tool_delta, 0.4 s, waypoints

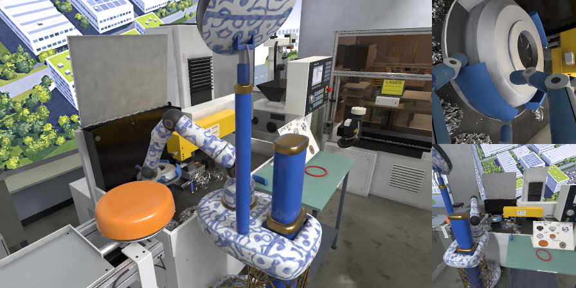R -376 733 1339, -10 55 83, 82 -42 38, 79, tips 0 -62 146, 15 9 140, -52 35 146. Base. Camera 947, -1 38 93, 100 4 0

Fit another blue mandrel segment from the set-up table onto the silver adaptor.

R499500500500500500501t500499500i500500500m499500501 B500500500
